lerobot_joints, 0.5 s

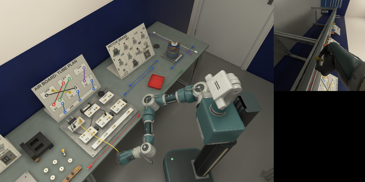R joints 57 17 -86 100 -3 -85 20, 580 38 836, 56 -58 -59, 71 70 -1, 2, tips 18 33 107, 19 55 109, 6 44 63, -10 42 57, -22 42 51. Torso joints 655. Base. Camera 515 523 2100, -6 -61 -79, -100 10 0
{"j1.pos": 57.1, "j2.pos": 16.6, "j3.pos": -85.6, "j4.pos": 99.9, "j5.pos": -3.2, "j6.pos": -85.2, "j7.pos": 20.5, "grip.pos": 2, "thumb_x.pos": 18.2, "thumb_y.pos": 33.1, "thumb_z.pos": 107.2, "index_x.pos": 18.6, "index_y.pos": 55.2, "index_z.pos": 108.6, "middle_x.pos": 6.3, "middle_y.pos": 44.1, "middle_z.pos": 63.3, "ring_x.pos": -10.0, "ring_y.pos": 41.8, "ring_z.pos": 56.8, "little_x.pos": -21.6, "little_y.pos": 41.6, "little_z.pos": 51.4, "t1.pos": 655.3, "forward.pos": 0.0, "left.pos": 0.0, "turn_left.pos": 0.0}

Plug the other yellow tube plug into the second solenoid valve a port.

{"j1.pos": 64.7, "j2.pos": 20.7, "j3.pos": -77.1, "j4.pos": 108.5, "j5.pos": 5.6, "j6.pos": -97.5, "j7.pos": 15.0, "grip.pos": 0, "thumb_x.pos": 19.8, "thumb_y.pos": 48.5, "thumb_z.pos": 97.8, "index_x.pos": 22.1, "index_y.pos": 39.3, "index_z.pos": 98.3, "middle_x.pos": 6.3, "middle_y.pos": 44.8, "middle_z.pos": 62.6, "ring_x.pos": -10.2, "ring_y.pos": 42.9, "ring_z.pos": 55.8, "little_x.pos": -21.3, "little_y.pos": 41.7, "little_z.pos": 51.2, "t1.pos": 654.7, "forward.pos": 0.0, "left.pos": -0.1, "turn_left.pos": 0.0}
